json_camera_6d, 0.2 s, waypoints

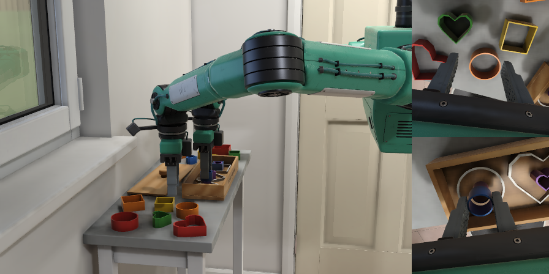R 1 94 1442, 1 97 23, 20 -23 95, 31. L -77 116 1274, 1 97 23, 3 -24 97, 57. Base. Camera 484, -1 -97 -23
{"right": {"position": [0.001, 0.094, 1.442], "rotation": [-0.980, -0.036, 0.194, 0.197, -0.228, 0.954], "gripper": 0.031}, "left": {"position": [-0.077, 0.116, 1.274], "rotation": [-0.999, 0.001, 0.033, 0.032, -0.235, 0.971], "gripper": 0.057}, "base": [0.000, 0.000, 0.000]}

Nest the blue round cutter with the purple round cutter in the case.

{"right": {"position": [0.001, 0.100, 1.443], "rotation": [-0.980, -0.036, 0.194, 0.197, -0.228, 0.954], "gripper": 0.021}, "left": {"position": [-0.077, 0.116, 1.274], "rotation": [-0.999, 0.001, 0.033, 0.032, -0.235, 0.971], "gripper": 0.057}, "base": [0.000, 0.000, 0.000]}
